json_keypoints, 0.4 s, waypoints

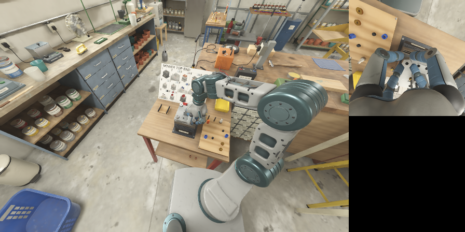R 431 123 173, 0 0 -100, 54 84 0, 28, tips 0 -23 158, 23 0 157, 0 24 158, -23 0 157. Base. Camera 13 175 748, 60 10 -80, 16 -99 0
{"arm": {"points": [431.1, 122.7, 293.0, 417.9, 102.5, 173.1, 443.9, 142.6, 173.0], "thumb": [0.0, -23.0, 157.6], "index": [23.0, 0.0, 157.3], "middle": [0.0, 23.8, 157.7], "ring": [-22.9, 0.0, 157.2]}, "base": [0.0, 0.0, 0.000]}

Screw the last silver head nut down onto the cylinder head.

{"arm": {"points": [431.0, 122.7, 310.7, 420.6, 106.7, 190.7, 441.2, 138.5, 190.7], "thumb": [0.0, -18.0, 157.6], "index": [19.1, 0.0, 157.3], "middle": [0.0, 18.7, 157.7], "ring": [-19.1, 0.0, 157.2]}}
